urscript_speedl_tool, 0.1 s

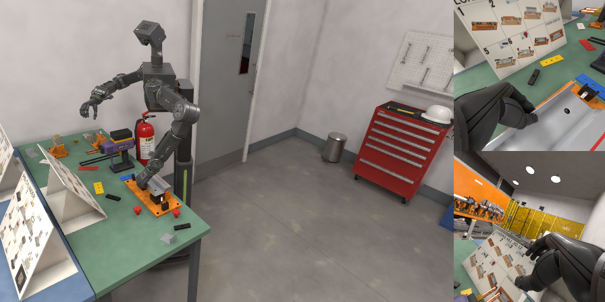R -698 669 1460, 16 78 -61, -37 -52 -77, 40, tips 13 13 105, 18 66 106, 4 66 105, -10 66 102, -23 68 91. L -348 904 1205, 0 87 50, 81 -29 50, 0, tips 12 -33 105, 17 -44 106, 4 -45 105, -11 -42 103, -23 -40 92. Base. Camera 1009, 5 49 87, 99 -10 0

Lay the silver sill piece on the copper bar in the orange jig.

speedl(in_tool([0.000, 0.000, 0.000, 0.00, 0.00, 0.00]), a=5) # right
rq_move(130) # right
set_thumb([0.000, 0.000, 0.000]) # right
set_index([0.000, 0.000, 0.000]) # right
set_middle([0.000, 0.000, 0.000]) # right
set_ring([0.000, 0.000, 0.000]) # right
set_little([0.000, 0.000, 0.000]) # right
speedl(in_tool([0.003, -0.010, 0.015, 0.05, 0.16, -0.03]), a=5) # left
rq_move(255) # left
set_thumb([0.000, 0.000, 0.000]) # left
set_index([0.000, 0.000, 0.000]) # left
set_middle([0.000, 0.000, 0.000]) # left
set_ring([0.000, 0.000, 0.000]) # left
set_little([0.000, 0.000, 0.000]) # left
set_base([0.000, 0.000, 0.00])
